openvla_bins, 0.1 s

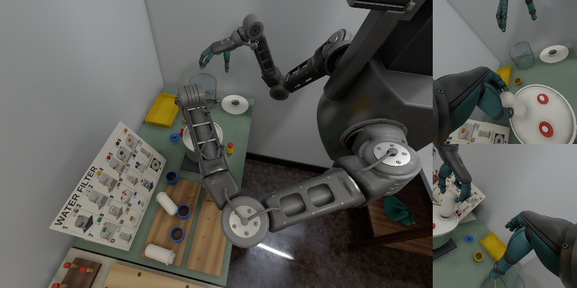R -8 -340 871, -28 58 76, -94 -3 -33, 96, tips 15 -12 123, 21 106 124, 4 106 125, -13 107 122. L -97 -106 772, -3 58 82, 33 78 -54, 38, tips 16 -21 124, 24 -74 125, 6 -74 125, -10 -40 60. Base. Camera 1638, 3 -57 -82

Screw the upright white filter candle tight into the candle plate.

128 128 128 128 128 128 255 128 128 128 128 128 128 128 128 128 128 128 128 128 128 128 126 149 158 60 128 128 128 128 128 128 128 128 128 128 128 128 128 128 128
